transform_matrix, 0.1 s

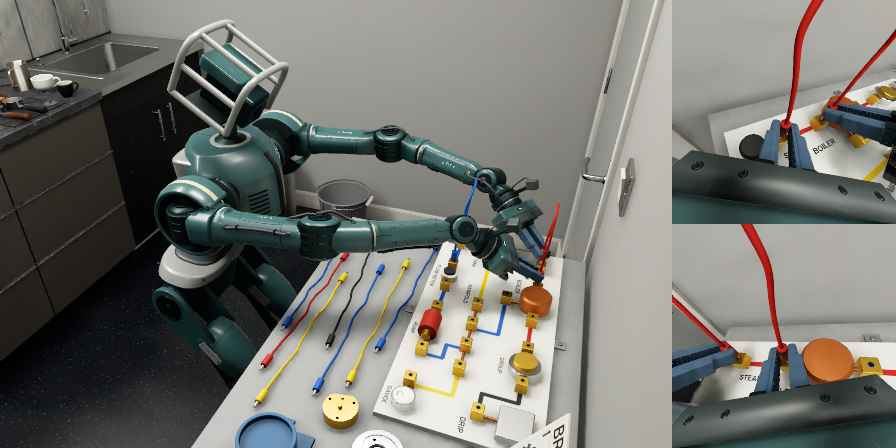R 786 -12 68, 82 23 -52, 27 -96 -1, 12. L 787 82 68, 70 -49 -52, -57 -82 0, 12. Base. Camera 756 -1089 844, -32 78 -54, 93 37 -2
right matrix: 0.502 0.266 0.823 0.786 0.127 -0.964 0.234 -0.012 0.856 -0.013 -0.518 0.068; gripper: 0.012
left matrix: 0.430 -0.571 0.700 0.787 -0.298 -0.821 -0.486 0.082 0.852 0.001 -0.523 0.068; gripper: 0.012
base: 0.000 0.000 0.000

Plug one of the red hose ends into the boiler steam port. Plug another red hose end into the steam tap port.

right matrix: 0.499 0.266 0.825 0.785 0.134 -0.964 0.230 -0.011 0.856 -0.004 -0.516 0.061; gripper: 0.000
left matrix: 0.436 -0.570 0.696 0.787 -0.301 -0.821 -0.485 0.082 0.848 0.002 -0.529 0.062; gripper: 0.000
